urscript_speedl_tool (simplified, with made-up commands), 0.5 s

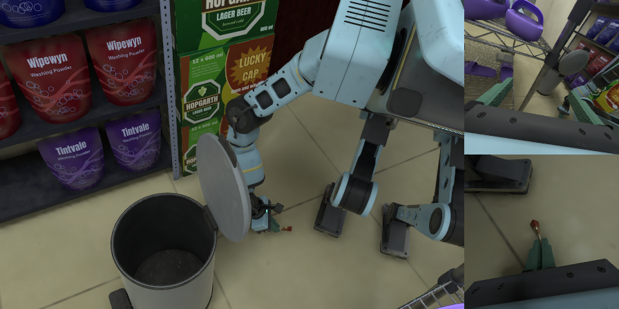R 231 1201 646, 60 80 -4, -6 0 -100, 4. L 530 678 257, -96 27 -3, -9 -22 97, 110. Camera 1216, 5 78 62, 100 -7 0

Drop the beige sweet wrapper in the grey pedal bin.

right: speedl(in_tool([0.018, 0.002, -0.026, 0.00, 0.01, 0.00]), a=5)
right: rq_move(255)
left: speedl(in_tool([0.000, 0.000, 0.000, 0.00, 0.00, 0.00]), a=5)
left: rq_move(0)
